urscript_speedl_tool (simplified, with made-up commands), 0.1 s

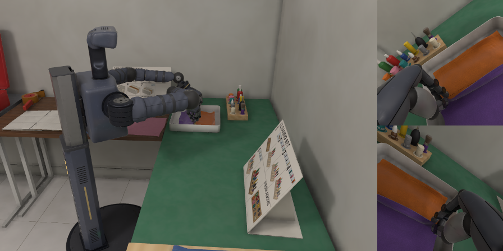R 33 783 1637, 10 99 10, 99 -9 -8, 0, tips 16 33 124, 24 47 125, 6 47 125, -10 43 56, -22 42 51. L 49 784 1836, 8 99 -11, -99 9 9, 0, tips 15 -34 123, 23 -46 124, 6 -46 121, -11 -43 56, -22 -42 51. Base. Camera 842, 0 45 89, 100 1 0

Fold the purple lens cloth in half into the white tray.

right: speedl(in_tool([-0.001, 0.023, 0.033, 0.00, 0.00, 0.00]), a=5)
right: rq_move(255)
right: set_thumb([0.000, 0.000, 0.000])
right: set_index([0.000, 0.000, 0.000])
right: set_middle([0.000, 0.000, 0.000])
right: set_ring([0.000, 0.000, 0.000])
right: set_little([0.000, 0.000, 0.000])
left: speedl(in_tool([-0.003, -0.028, 0.045, 0.11, -0.03, -0.06]), a=5)
left: rq_move(255)
left: set_thumb([0.000, 0.000, 0.000])
left: set_index([0.000, 0.000, 0.000])
left: set_middle([0.000, 0.000, 0.000])
left: set_ring([0.000, 0.000, 0.000])
left: set_little([0.000, 0.000, 0.000])
set_base([0.000, 0.000, 0.00])
